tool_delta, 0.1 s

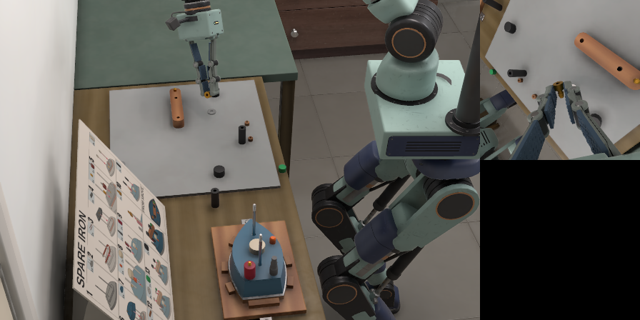R -70 1124 1531, 14 87 -47, -83 36 42, 15. Base. Camera 1988, 0 66 75, 100 -1 0

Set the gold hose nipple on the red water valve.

R533473511509504519492 B500500500
